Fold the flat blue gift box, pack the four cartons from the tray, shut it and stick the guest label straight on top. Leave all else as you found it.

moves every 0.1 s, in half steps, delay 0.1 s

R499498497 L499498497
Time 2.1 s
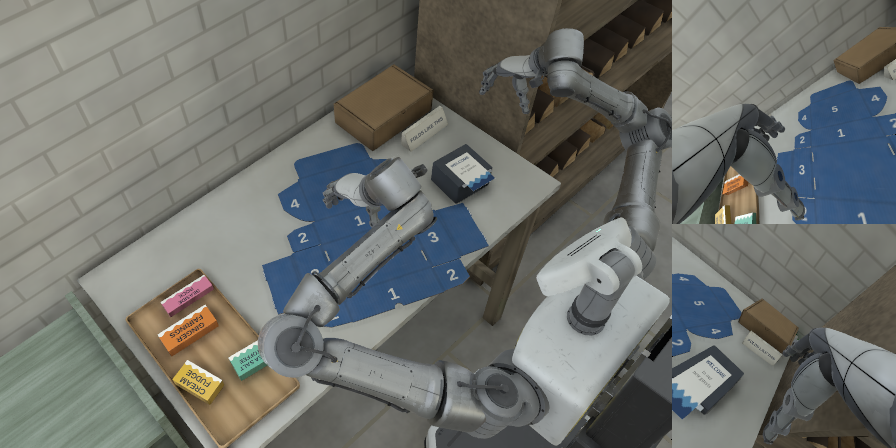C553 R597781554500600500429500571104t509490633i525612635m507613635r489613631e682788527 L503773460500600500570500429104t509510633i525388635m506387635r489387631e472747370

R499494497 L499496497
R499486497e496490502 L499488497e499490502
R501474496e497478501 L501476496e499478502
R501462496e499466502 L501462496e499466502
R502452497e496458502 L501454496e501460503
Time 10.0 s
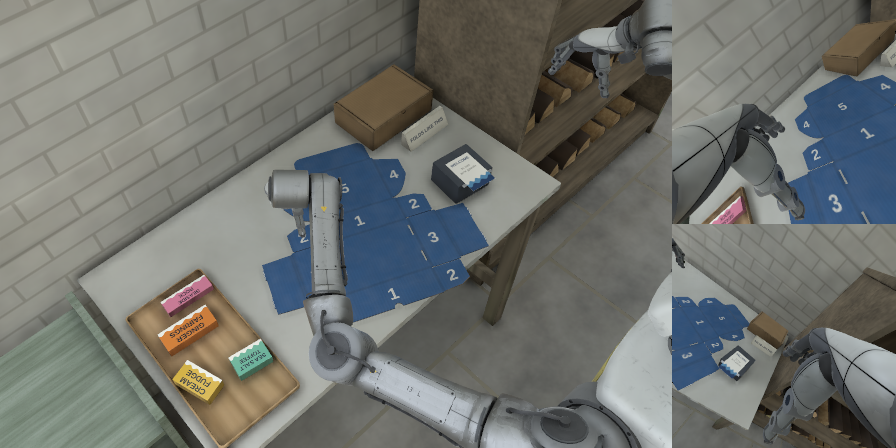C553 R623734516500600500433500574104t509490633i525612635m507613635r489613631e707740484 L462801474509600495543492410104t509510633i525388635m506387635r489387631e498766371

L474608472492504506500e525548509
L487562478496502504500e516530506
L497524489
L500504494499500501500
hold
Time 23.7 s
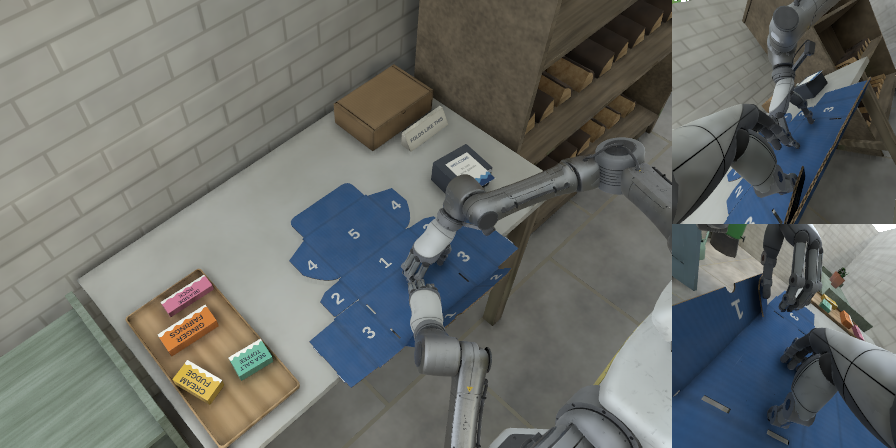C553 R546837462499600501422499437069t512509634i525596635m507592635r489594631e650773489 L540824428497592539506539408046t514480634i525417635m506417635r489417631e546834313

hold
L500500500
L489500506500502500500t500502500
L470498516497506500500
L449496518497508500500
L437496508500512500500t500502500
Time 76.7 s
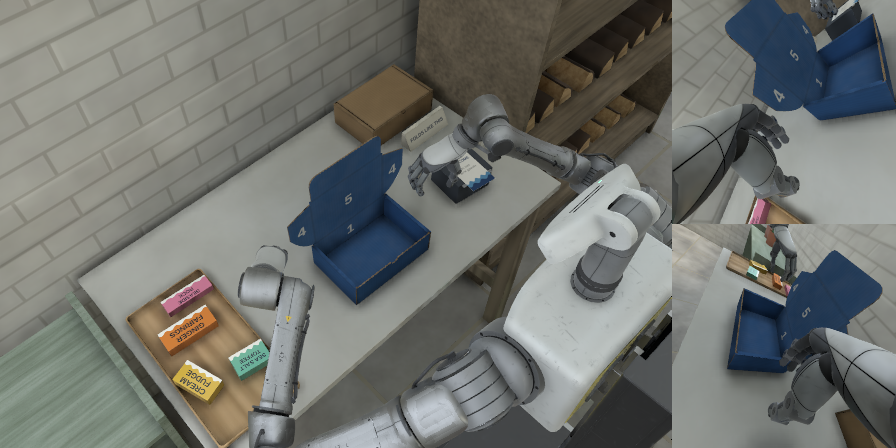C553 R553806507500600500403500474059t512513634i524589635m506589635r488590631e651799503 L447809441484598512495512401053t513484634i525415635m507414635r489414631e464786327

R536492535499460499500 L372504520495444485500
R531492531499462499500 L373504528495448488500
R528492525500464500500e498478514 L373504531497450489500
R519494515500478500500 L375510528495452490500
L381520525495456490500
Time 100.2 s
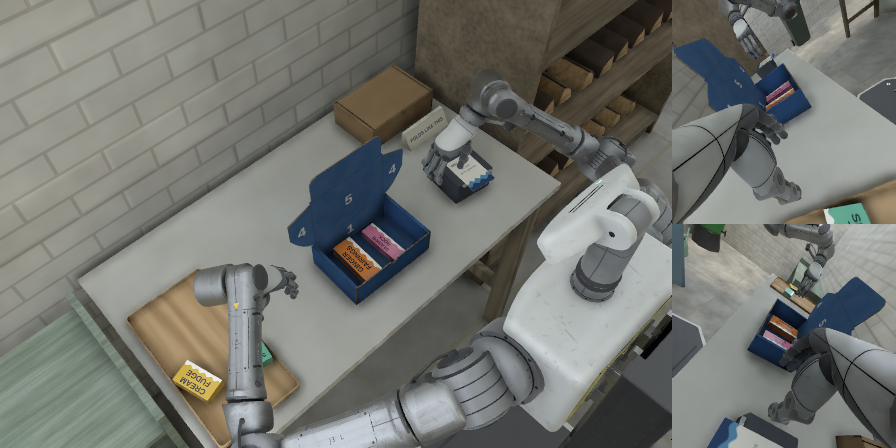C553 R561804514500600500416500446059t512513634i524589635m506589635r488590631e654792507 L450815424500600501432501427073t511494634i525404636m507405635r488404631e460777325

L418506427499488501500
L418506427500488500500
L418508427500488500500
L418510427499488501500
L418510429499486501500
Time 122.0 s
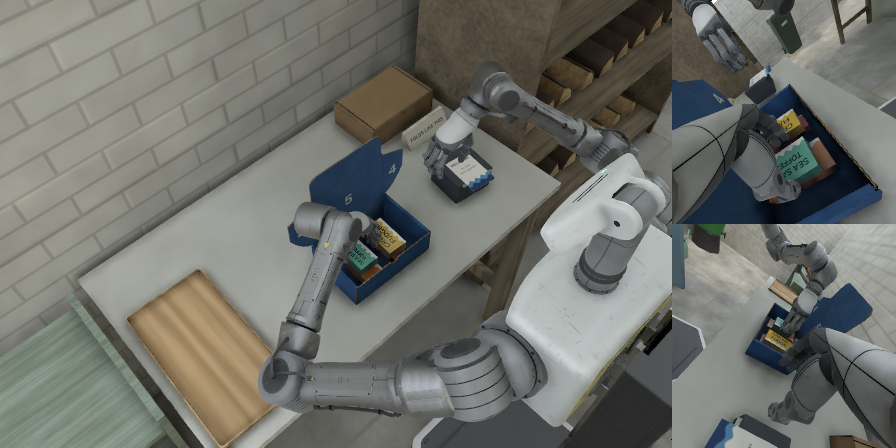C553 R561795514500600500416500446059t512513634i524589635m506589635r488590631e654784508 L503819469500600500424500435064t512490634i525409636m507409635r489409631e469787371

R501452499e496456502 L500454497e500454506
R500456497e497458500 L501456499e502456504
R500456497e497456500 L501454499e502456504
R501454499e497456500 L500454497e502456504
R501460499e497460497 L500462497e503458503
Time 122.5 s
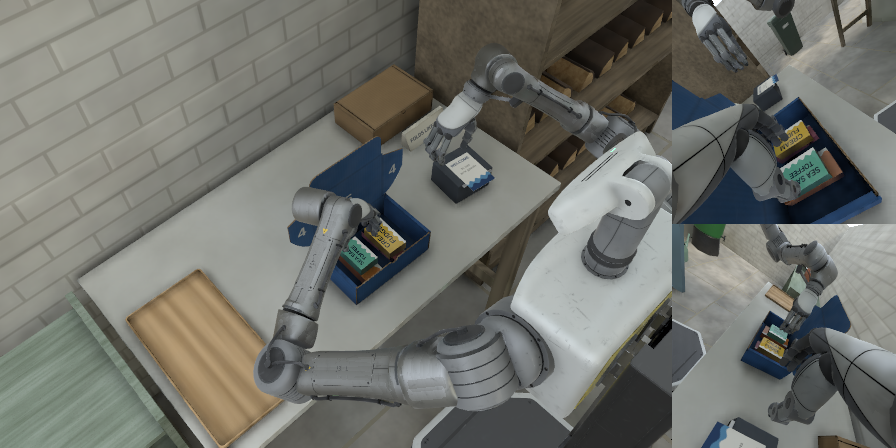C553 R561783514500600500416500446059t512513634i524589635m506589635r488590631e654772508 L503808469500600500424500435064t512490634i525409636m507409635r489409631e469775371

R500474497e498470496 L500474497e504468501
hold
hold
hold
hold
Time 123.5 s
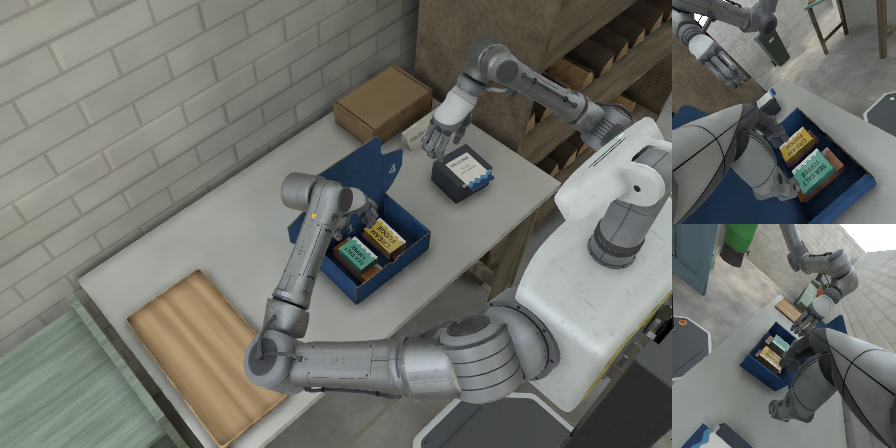C553 R554780512494600503435498424051t513519634i524585635m506586635r489587631e646767510 L497793466498600507410501455056t513486634i525412636m507414636r488413631e464762370

R448496486506444514500t500497500i501500500m500499500 L449426481513548504500t501485498i500508499m500504499
R450496490506450511500e437466522 L451440486511546502500t500499500i500501500m500501500
R450496496506454511500e439462520 L451458491510542504500
R450496501506458508500i500501500e440458519 L450474496509538502500i500497500m500498500
R448500504505462510500e437460516 L449490500507534504500
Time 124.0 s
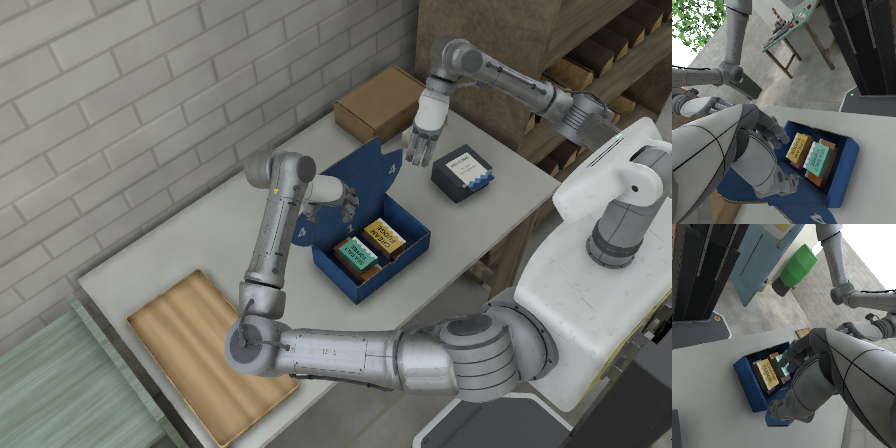C553 R541779510483599502475498403053t513516634i525585635m506585635r489587631e630760514 L484780464500598518400501493052t513483634i525414636m507415635r488413631e459751373

R445502510506468508500e434466511 L446498506507530504500
R447504514505472507500e432474504 L448504510506524503500
R453504517503478505500e438472503 L454504512506518503500
R468502512502486504500e459474504 L469504510503512503500
R483500507503492503500e478476504 L482500505
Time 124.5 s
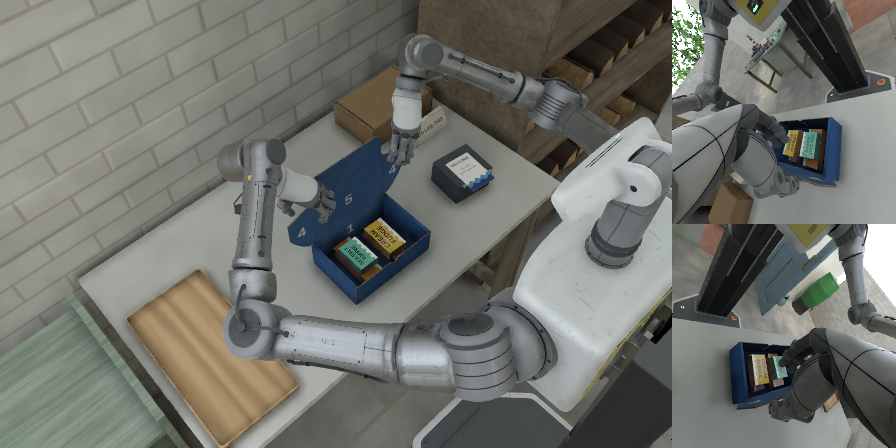C553 R527781514478597500497500400053t513516634i525586635m506585635r489587631e616752516 L472781467503597523401500513053t513484634i525414635m507414635r488413631e460748379

Re489486503 L494498500500502503500
L501498499
hold
L501498499500500500500
R500504500 L501504499
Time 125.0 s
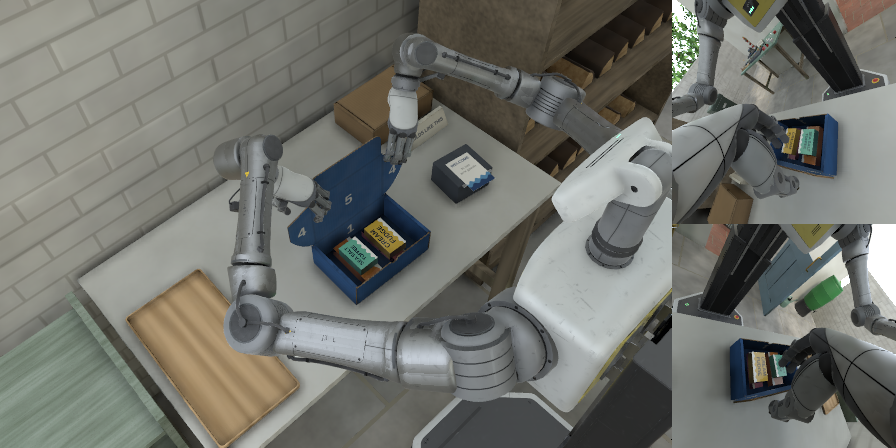C553 R527781514477597501499501400053t513516634i525586635m506585635r489587631e616750517 L471781467502597523401499514053t513484634i525414635m507414635r488413631e460747379

R500526500500502500500 L501524499
R499548501499504501500 L503546500501498499500
R500552500499506501500 L503550500501494499500
R501540499497510503500 L504538501503490497500
R503520494495524506500 L507520498505476494500
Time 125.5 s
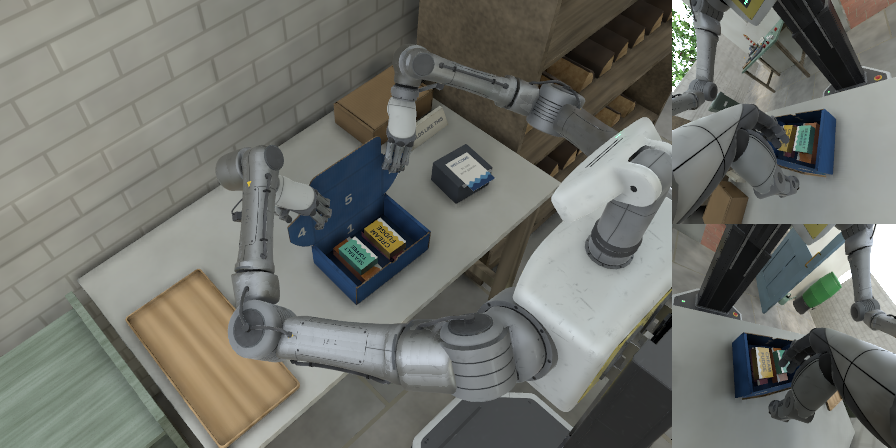C553 R526790515476597501494499400053t513516634i525586635m506585635r489587631e617756515 L471790468503597523401500510053t513484634i525414635m507414635r488413631e461753378

R505506488491540510500 L511506494511460491500
R506500484489552515500 L515500489514448488500
R507498480488558516500 L519498490515442484500
R509496475487562518500 L523496489516438482500
R507496471485564519500 L526496489516436482500
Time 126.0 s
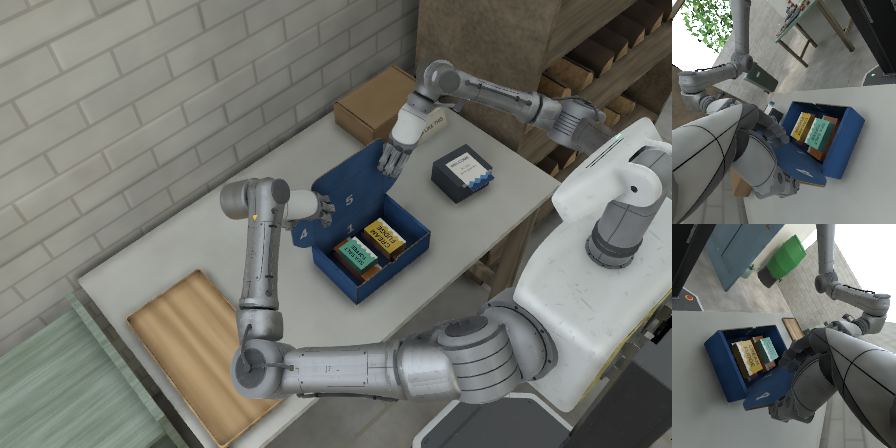C553 R527791511467594505453488413054t513515634i525586635m506585635r489587631e634767511 L475791467501594534406512467054t513485634i525414635m507414635r489413631e462764360

R502494464484562518500r499499500 L535494488513438482500
R498492458482558514500 L544492493512440481500r500501501
R487492451484546509500t500502500r498499500 L551494503508454483500
R479494446488530505500t501504500 L556494513504470487500
R469496448492514500500t501507500i499498500m500499500r500498500 L555496523500486492500t501493500i500502500m500501500r500503500
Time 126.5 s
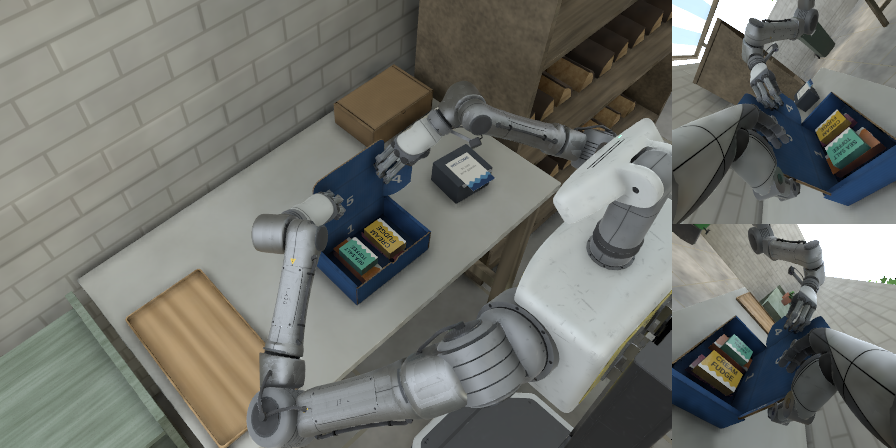C553 R525790501461592509422472444058t512511634i525586635m506585635r488586631e643780501 L485790467497592540432527432058t512488634i525414635m507414635r489414632e469776348

R464498454494504497500t501515499i499494500m500497500r501495500 L551496530497496495500t501484499i500507500m500503500r500505499
R463496467496500496500t502522497i499490499m500495499 L541494532496500496500t502476496i499512498m499506499
R471488479497498497500t500501500i500502500m500502500r500503500 L528488525497500495500t500499500i500498500m500499500r500497500
R501468490494498500500 L510468498501502493500
R530450503492498506500t499496501i501502501m500499501r499500500 L490450472504502490500t499506501i501496501m500501501r500501500
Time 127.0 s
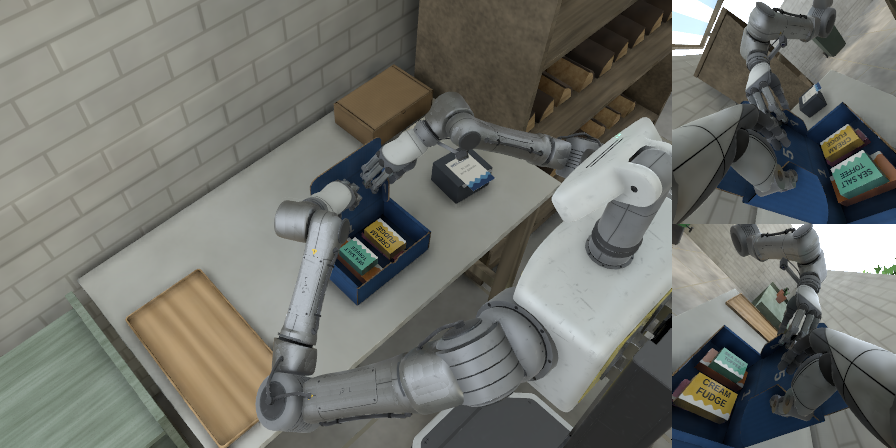C553 R518787494463593505421471446051t513517634i524583635m506585635r489585631e635781501 L493787472501593537434529430050t513482634i525417635m507415635r489415631e471777356

R550448526485502511500r500497500e543488506 L468448455508498485500r500503500e488486460
R552456547477508514500t501504500e552496499 L448456453510492477500t501497500e497496446
R553472569467520516500t501503500e560510484 L425472457511480464500t500497500
R548484584458534516500 L410482465510466456500
R538492580454542515500 L415490475507458453500
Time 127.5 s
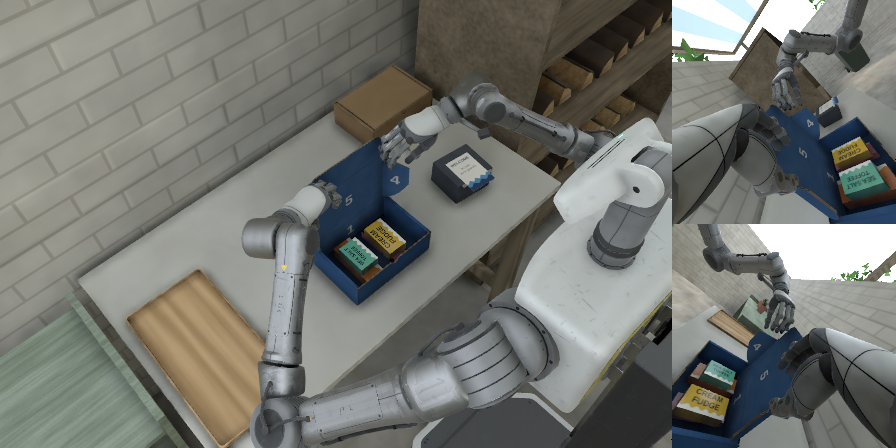C553 R530778507452587489420451466045t513520634i525581636m506581636r489582631e650781499 L479777462518587546453549426046t513480634i525418635m506419635r489418631e471777341

R528496568454544510500 L427494486502456453500
R508504548454540494500 L449504500488460454500
R490516532454534480500 L470516513473466455500
R478530518451526467500 L484530524461474457500
R477540514451520462500 L490540526455480460500
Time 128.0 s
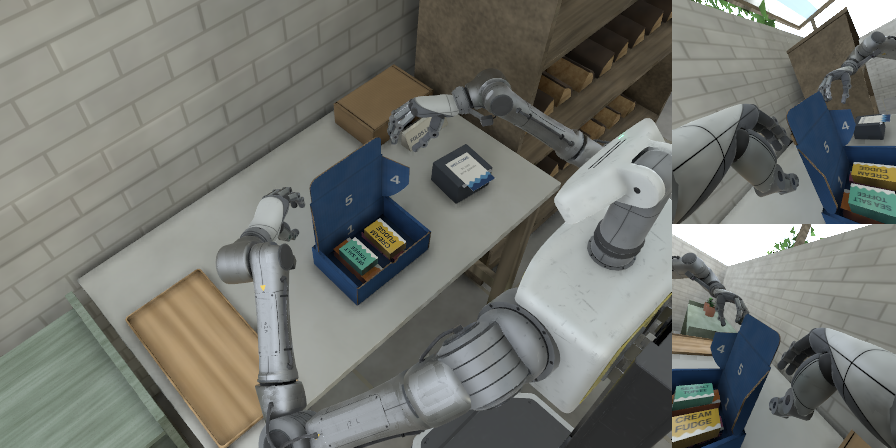C553 R531780518453583470412455515045t514520634i525581636m506581636r489582631e650784496 L468780463538583542501545411045t514480634i525418635m506419635r489418631e472779341

R476546508453518460500 L494546524451482462500
R479548503455522463500 L503548521455478463500
R484544491462534474500e471520485 L512544516468466466500
R487538478468544488500e486548455 L525538511483456471500
R485528463479542500500 L539528508497458479500
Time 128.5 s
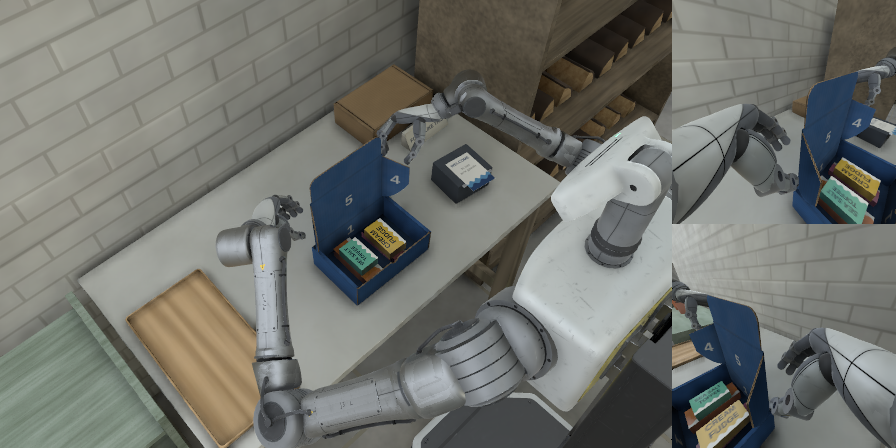C553 R526792517463577448413491548045t514520634i525581636m506581636r489582631e642787495 L469792468557578528533509406045t514480634i525418635m506419635r489418631e473780348

R481516456489530506500 L547516510504470487500
R474508458502504504500 L546508520504496501500
R470504462513478501500 L544504526502520513500
R478504467520470502500 L536504516505530518500
R495508466522472506500 L535508497510528519500
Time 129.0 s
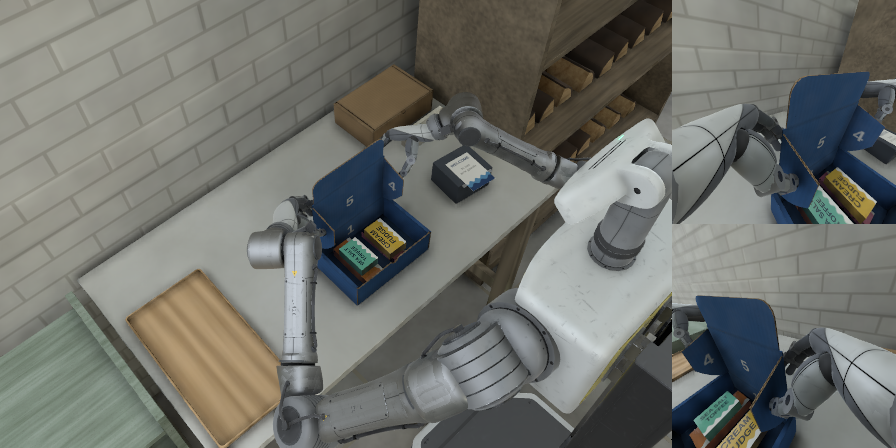C553 R520795507461578450413488548045t513520634i525581636m506581636r489582631e639791490 L480795473555578530533512407046t513481634i525418635m506419635r489418631e477785350

R515512460522480509500 L537512477511522521500t500499500
R526518456523486510500 L538518467513514522500
R530526457522492512500 L536526465517506520500
R529534462519498515500t500501499 L534534466519502515500t500498500
R528538469515502516500 L527538470519500512500
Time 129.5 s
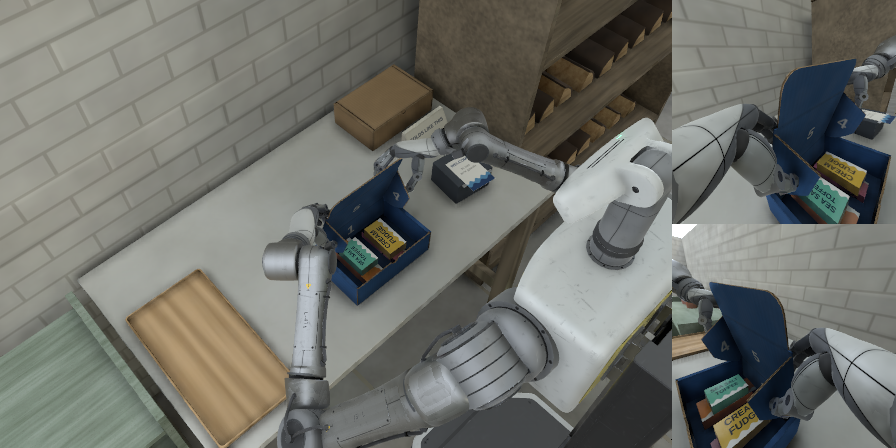C553 R525801498459583462410471534045t514520634i525582636m506581636r489582631e648796484 L488801466544583535519529406046t513480634i525418635m506419635r489418631e482790340

R524540473514504518500i499499499 L521540473519498512500i499501500e554540457
R520540480512504519500 L516542476520494510500i499502500e557538460
R518540486511506518500 L512540481520494507500t500499499e552532463
R512526492506504511500 L506526487
Rt500501501i500498500 L501512496504498501500
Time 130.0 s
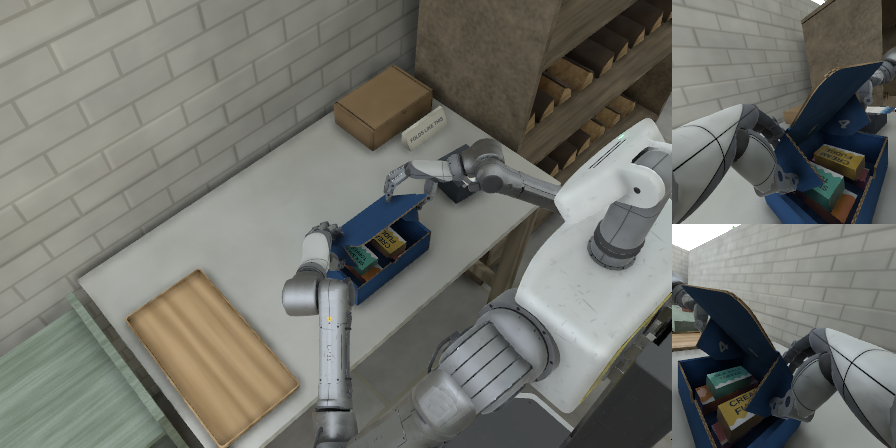C553 R530809494446579472417455533046t514520633i524582635m506581636r489582631e657802470 L491809461537579549519545413046t514480634i525417636m506419636r489418631e494797330

R500504500 Li500503500
R500502500m500500499
Ri500498500 Lt500498500
Li500502499
R509480508
R520454520
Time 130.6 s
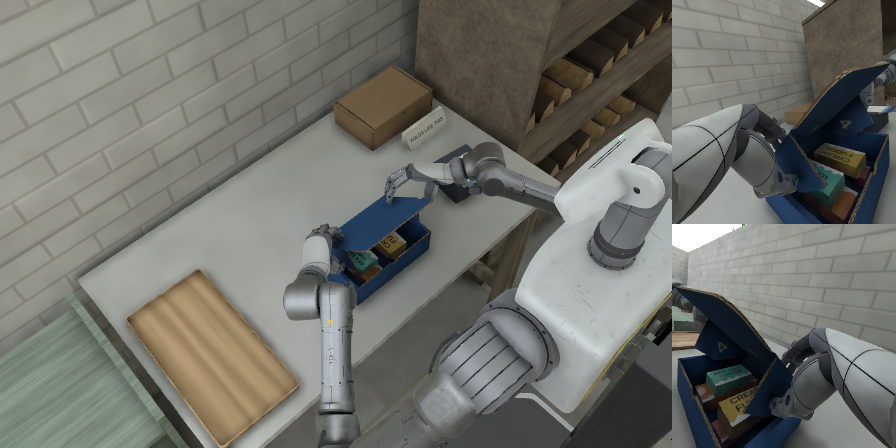C553 R530810494446579471417456533046t513520634i525582635m506581635r489582631e657802471 L491810461536579549519545413046t514481634i525418635m506419636r489418631e495798330

R520444523i500499500 Lt500498501
R511454518499500499500i500501500 Li499503500
R483470519491506486500t499496499i500505500m500504500r500504500 Li499504500
R452482527480514469500t499492499i500508500m500507500r500507500
R431488529471520455500t498490499i500510500m500510500r500510500 L501500499i500504500
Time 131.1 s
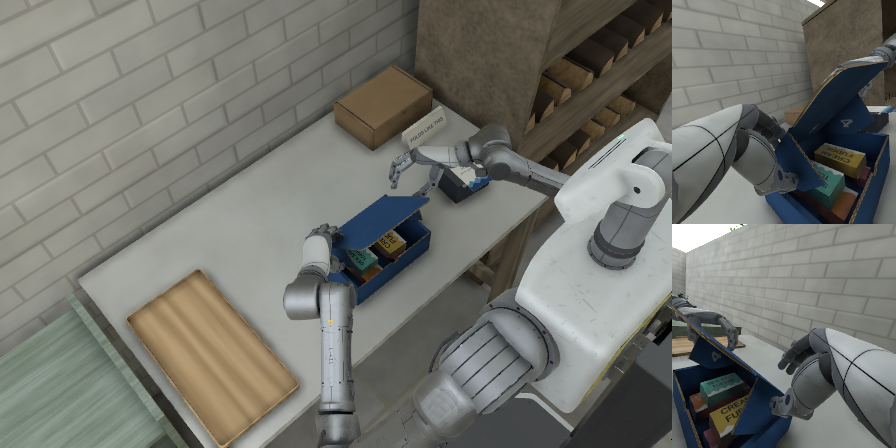C553 R530800500451581469415462537049t513519634i525583635m506584635r489584631e651798480 L491810461536579549520545413045t514479635i524418635m506418636r489418631e495798330

R426492525469522451500t498489500i500511500m500511500r500510500
R434494513469522448500t498489500i500511500m500511500r500511500 Li500504500
R445494502470522449500t498489500i500511500m500511500r500511500 Lt500499499
R450500484470522449500t498489500i500511500m500510500r500511500
R453508469470524449500t498489500i500510500m500510500r500510500 Li500505499
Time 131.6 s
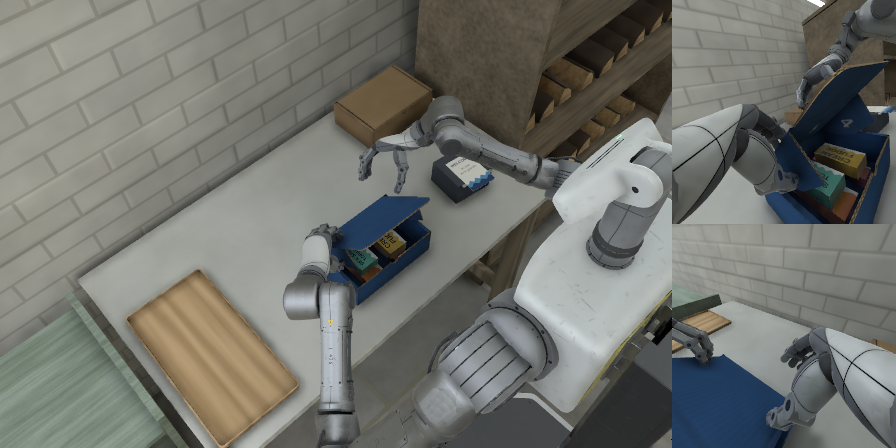C553 R514799503481585451419514557083t511501634i525601635m506601635r489602631e621788493 L491810461536579549520545413045t514480634i525418636m506418636r489418631e495798330

R451520456470524449500t499491499m500510500r500509500
R449528449470522449500i500504500r500506500
R458536451474514458500i500504499
R469542459477508469500
R484544473483504482500t500499500i500501500 L503496497
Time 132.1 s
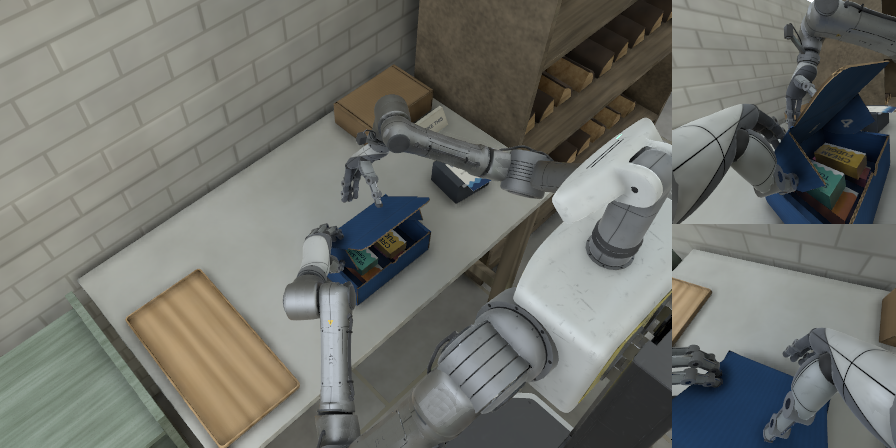C553 R503806491505572431445559559104t509491633i525612635m506612635r489613631e597781490 L491810461536579549520545413045t514480634i525418635m506418636r489418631e495798330

R496540480490500491500 L498494496
R505528486499500499500 L485482484i499505499
R509516487506500505500 L466468469t500499500m500499500r500499500
R511512485512500511500 L459468450497504500500t499503500i500495500m500495499r500496500
R511512485516500515500t500503501 L467482435492508503500t499507500i500490501m500493500r500493500
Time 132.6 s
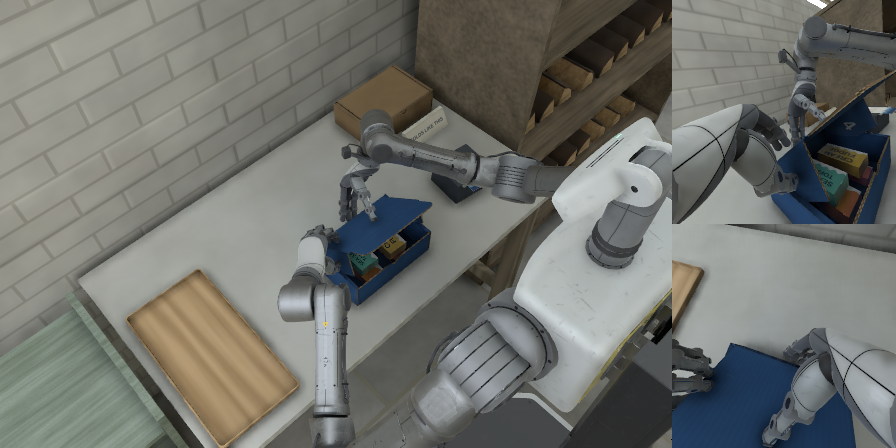C553 R502813487508569428448564556104t508488632i525612635m506613635r489613631e597784487 L486806457536579549519545413043t514479634i525423634m506418636r489417631e489792324

R512512487518500516500 L490492416483518507500i500490501
R511512488519500517500t501504501 L514498400474528509500
R511512491518502516500 L534502391467534510500e450412442
R510514492515502513500 L545504390462538512500t500501500
R508514494512500511500t501504501 L554504392461540513500
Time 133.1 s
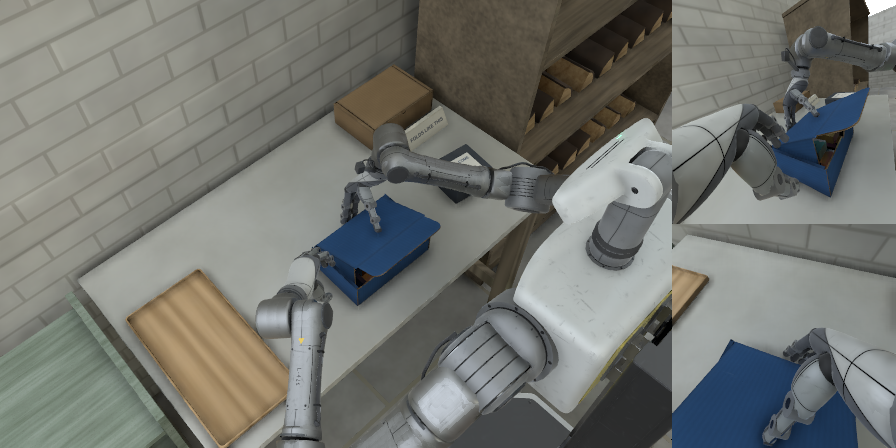C553 R504817485498579439441549565104t509489632i525612635m506613635r489613631e605790484 L487805432538589525498527404058t513486634i525412636m506412636r489411631e477772308

R507516493512500511500 L560504400461540513500
R505516494512500511500t501505501 L571504427464536510500
R507516495510500509500 L584502460468534509500
R505514497507500507500 L599502497471530509500
Rt501505501 L609502525475524507500
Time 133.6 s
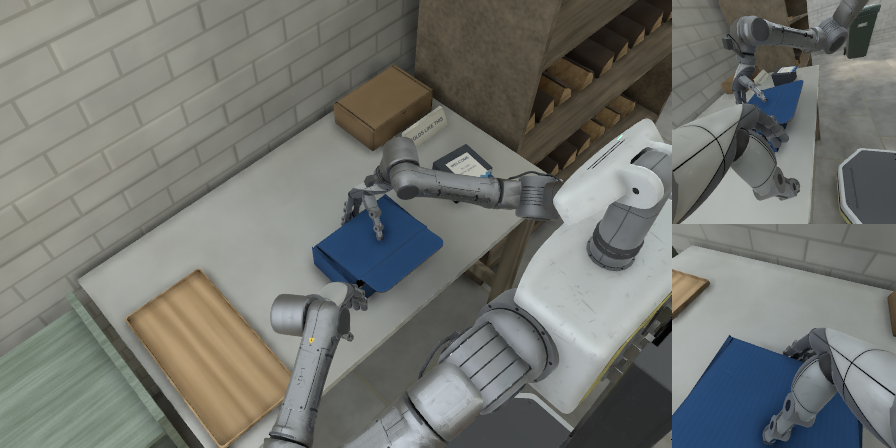C553 R505821484493584446438538568104t509490632i525612635m506613635r489613631e610793482 L504807412530594486466496406059t513487634i525412636m506412636r489411631e470764312

R503504500 L611502541482518505500
L600502544489510503500e510564606
R503500500 L589506542496506502500e523562588
L580514540500502500500
L572522540
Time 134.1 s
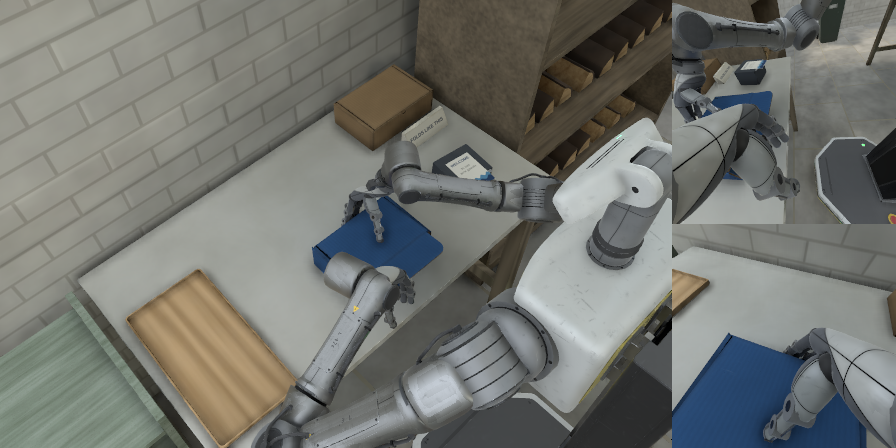C553 R505822484492584447438538569104t509491633i525612635m506613635r489613631e610794481 L529809421524593471456484412059t513487634i525412636m506412636r489411631e473779337

L563528543
L546522533
hold
L506500503
hold
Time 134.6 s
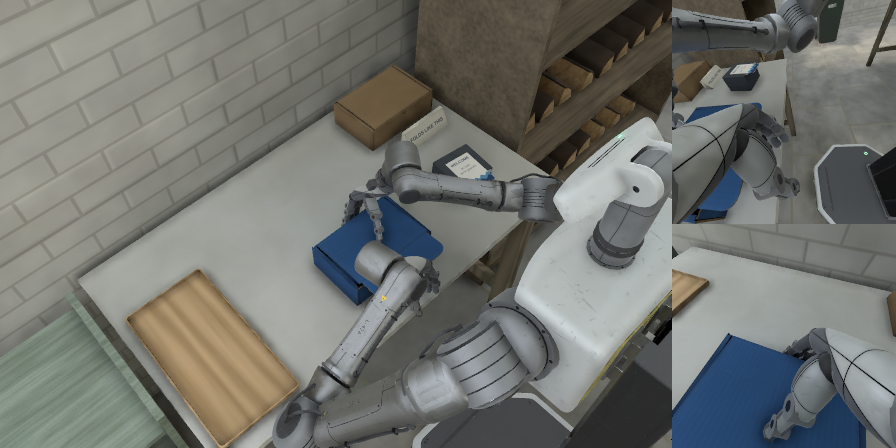C553 R505822484492584447438538569104t509492633i525612635m506613635r489613631e610794481 L540813429524593471456484412059t513487634i525412636m506412636r489411631e478786345

hold
hold
hold
L501500501
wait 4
L501498499
hold
hold
L493508507
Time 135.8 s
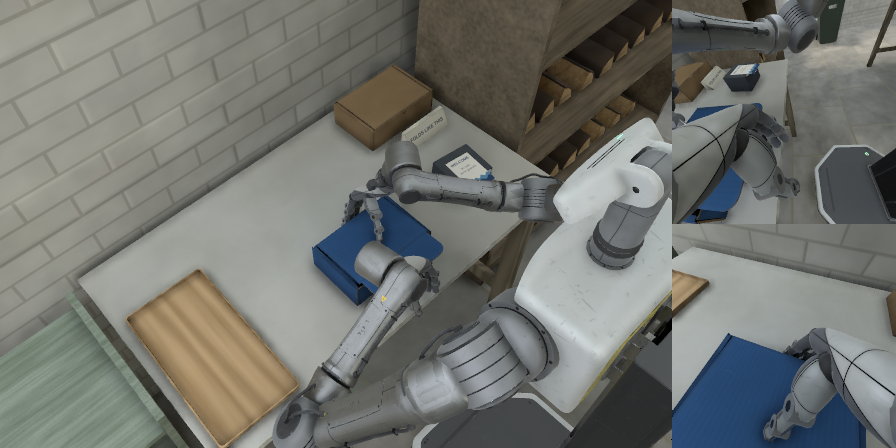C553 R505822484492584447438537569104t509492633i525612635m506613635r489613631e610794481 L540813429524593472456484411059t513487634i525412636m506412636r489411631e478786345

R500500497 L485518516500498500500
L485528516503498503500
R499498499 L491536510509500508500
L496546504522500520500
R498496496t500499500 L500552500534498531500
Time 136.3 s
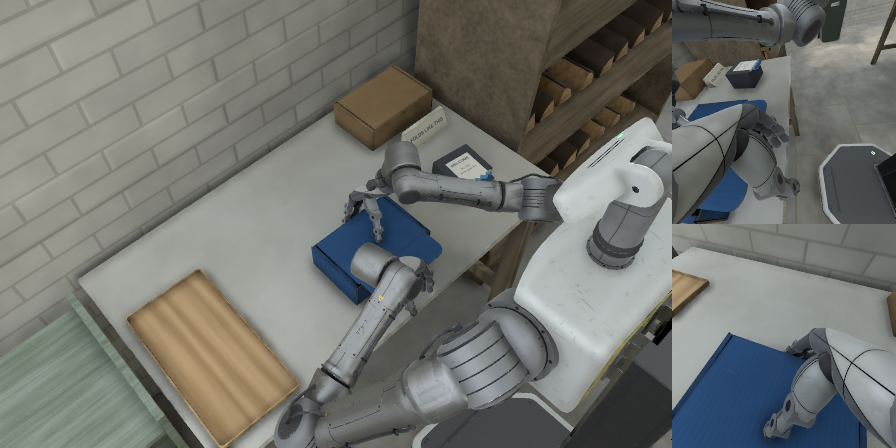C553 R504822484492584447438537569103t509494633i525612635m506614635r489614631e610794481 L537820432521595476457486411059t513487634i525412636m506412636r490413631e481788343

Rt499496500 L501552499544498537500r498497500
R500496497m500498501 L499550501547500540500
R501492499496498499500m500497501r500497501 L495544506545500540500
R500488500494498497500r500496501 L491534513539498535500r497497500
R499484501493500493500m500495501r501495501 L488522516530498527500r497496500
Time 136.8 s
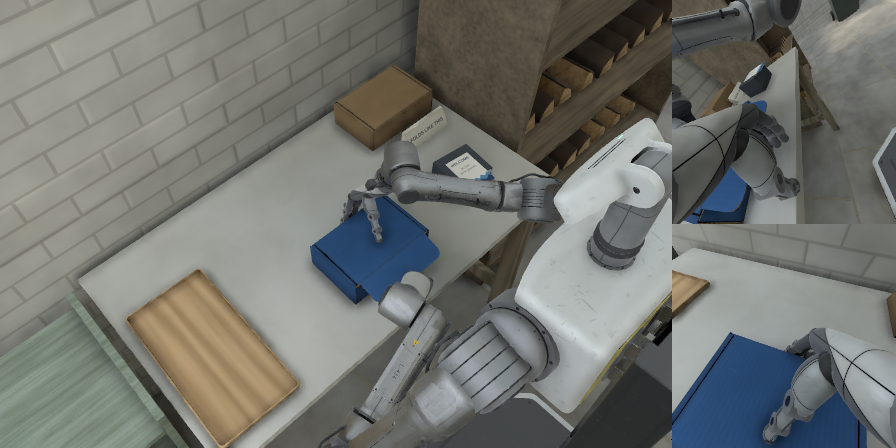C553 R504821484493584446438538568104t509490633i525614634m506616635r488617631e609793482 L535832434489599513458508409059t513487634i525412636m506412636r490413631e498798325

R499482499491500492500r501493501 L484510518522500520500
R499482499488500489500i500497501m501492501r501492502 L481498521514498515500r496495500
R499482499487500488500m500490501r500490503 L479490524510498509500r496494500
R497482497484500485500i499494502m500488502r500487504 L477480525
R498484496481498483500i499493503m500486503r500485504 L475472528499496499500r495492501
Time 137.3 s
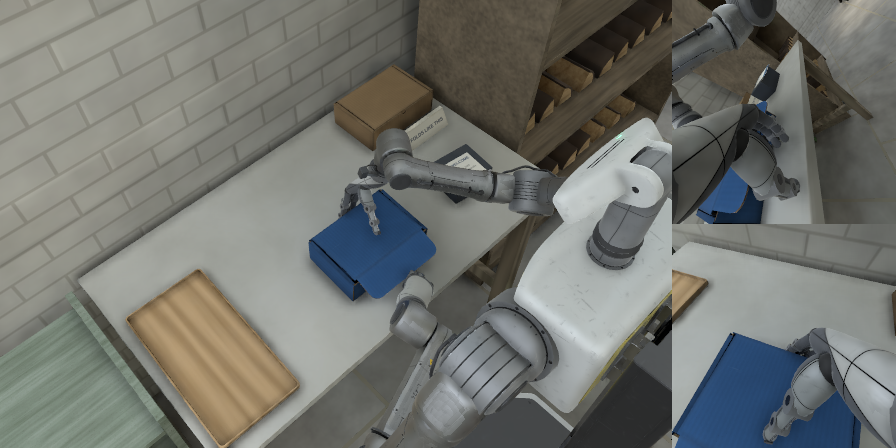C553 R503817486498580439441548565104t509490633i525617633m507620634r489621629e603788485 L531833439476592529455516412059t513487634i525412636m506412636r491414631e501800322

R496484499478498483500i499492503m500484503r500483504 L475464528494496495500
R493482505478500483500i500497501m500488501r500487503 L479460527493496493500r495494500
R493484507478500480500i500502499r500490502 L481456524493498493500r497497500
R493486507478500480500r500493501 L483456522493498493500
R495488506482500484500i500503499m500497500 L483462522493498493500r499499500
